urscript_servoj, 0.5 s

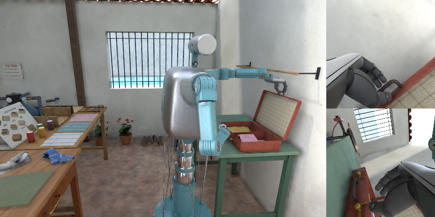R joints 2 25 -54 109 -139 10 121, 314 60 119, 60 45 -66, -1 83 56, 26, tips 15 27 124, 21 67 125, 4 67 125. L joints 96 14 -91 35 61 -38 36, 783 189 402, 38 -1 -92, -92 0 -38, 21, tips 15 -29 124, 21 -65 125, 4 -65 126. Torso joints 399. Base. Camera -255 -1202 682, 8 96 -27, 100 -8 0
servoj([0.0315, 0.4343, -0.9392, 1.9089, -2.4232, 0.1751, 2.1035]) # right
rq_move(187) # right
set_thumb([0.015, 0.027, 0.124]) # right
set_index([0.021, 0.067, 0.125]) # right
set_middle([0.004, 0.067, 0.125]) # right
servoj([1.6798, 0.2366, -1.5872, 0.6189, 1.0672, -0.6685, 0.6370]) # left
rq_move(199) # left
set_thumb([0.015, -0.029, 0.124]) # left
set_index([0.021, -0.065, 0.125]) # left
set_middle([0.004, -0.065, 0.126]) # left
set_torso([0.399])
set_base([0.000, 0.000, 0.0000])

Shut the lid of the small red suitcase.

servoj([0.0324, 0.4352, -0.9402, 1.9089, -2.4221, 0.1740, 2.1038]) # right
set_index([0.021, 0.068, 0.126]) # right
servoj([1.6769, 0.2316, -1.5860, 0.6080, 1.0676, -0.6636, 0.6325]) # left
rq_move(227) # left
set_thumb([0.015, -0.034, 0.124]) # left
set_index([0.021, -0.060, 0.125]) # left
set_middle([0.004, -0.059, 0.126]) # left
